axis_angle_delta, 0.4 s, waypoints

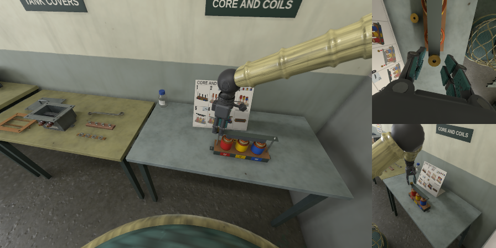R 639 -55 165, 1 -1 -100, -96 30 -1, 47. Base. Camera 132 14 643, 72 13 -68, 18 -98 0

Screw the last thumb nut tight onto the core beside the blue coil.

position: -0.1 -0.1 0.0; rotation: -0.01 0.01 1.00 48.3
base: 0.0 0.0 0.0
